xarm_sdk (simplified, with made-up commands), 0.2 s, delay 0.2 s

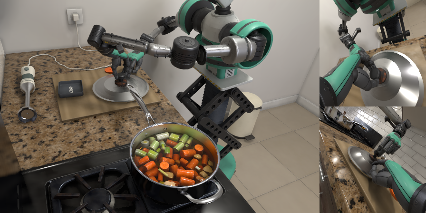R 429 -114 926, 35 30 -89, 68 57 46, 0, tips 33 79 94, 29 110 121, 5 40 64, -10 37 58, -22 38 54. L 513 -23 993, -1 -1 -100, 87 49 -1, 32, tips 15 -22 124, 24 -70 125, 6 -68 124, -10 -41 64, -21 -39 58. Base. Camera 800 932 1521, -38 -73 -57, -91 42 7
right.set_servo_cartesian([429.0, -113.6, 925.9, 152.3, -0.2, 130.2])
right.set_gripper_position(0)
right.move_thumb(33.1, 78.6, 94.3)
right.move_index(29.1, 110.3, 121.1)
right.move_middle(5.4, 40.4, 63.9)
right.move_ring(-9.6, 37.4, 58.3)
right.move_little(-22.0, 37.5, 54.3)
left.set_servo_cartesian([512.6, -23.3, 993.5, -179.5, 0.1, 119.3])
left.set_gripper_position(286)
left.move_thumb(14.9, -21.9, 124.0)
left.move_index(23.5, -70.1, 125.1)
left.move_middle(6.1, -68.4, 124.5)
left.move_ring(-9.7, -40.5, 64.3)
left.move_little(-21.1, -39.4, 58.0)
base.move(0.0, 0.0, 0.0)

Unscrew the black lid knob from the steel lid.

right.set_servo_cartesian([429.1, -114.4, 923.5, 152.9, -0.1, 130.1])
right.move_index(28.0, 103.3, 123.1)
right.move_middle(5.4, 40.2, 64.1)
right.move_ring(-9.6, 37.5, 58.2)
right.move_little(-21.8, 37.5, 54.9)
left.set_servo_cartesian([513.6, -22.6, 994.1, -179.6, 0.0, 140.1])
left.set_gripper_position(140)
left.move_thumb(19.5, -62.8, 107.9)
left.move_index(20.8, -45.9, 117.1)
left.move_middle(4.8, -47.2, 115.4)
left.move_ring(-9.7, -40.5, 60.3)
left.move_little(-20.1, -39.4, 55.0)
base.move(0.2, 0.0, 0.0)
